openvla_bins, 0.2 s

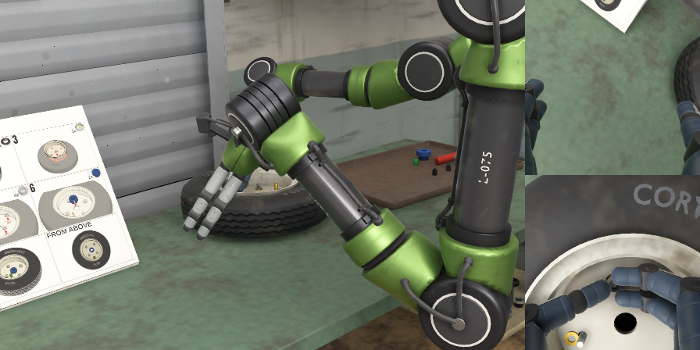R -61 35 1466, -22 90 37, 28 -31 91, 2, tips 0 -10 129, 12 8 130, -12 9 131. L -68 40 1107, -42 69 59, 36 -47 81, 126, tips 0 75 146, 12 -74 146, -12 -74 146. Base. Camera 505, -4 -96 -29

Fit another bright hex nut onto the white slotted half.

128 128 128 128 128 128 13 128 125 128 128 130 127 128 130 127 128 128 128 128 128 128 255 128 128 128 128 128 128 128 128 128 128 128 128
